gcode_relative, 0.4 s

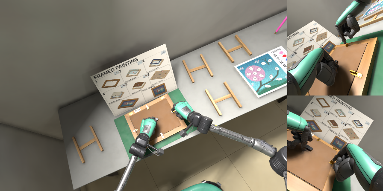R 649 -126 51, 29 23 -93, 93 14 33, 0, tips 21 44 80, 15 60 128, 6 43 74, -10 40 66, -22 39 60. L 638 -3 32, 28 -29 -91, -71 58 -40, 0, tips 21 -44 80, 17 -51 125, 6 -44 74, -10 -40 67, -22 -38 60. Base. Camera 380 13 1009, 42 -2 -91, -37 -92 -15

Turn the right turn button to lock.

T1 G91 G1 X-1.5 Y-2.0 Z0.9 A0.3 B0.0 C0.8 S0.0
T1 M100 (index) 1.6 -7.6 -1.7
T2 G91 G1 X-0.1 Y-0.2 Z5.8 A-0.2 B0.0 C0.5 S0.0
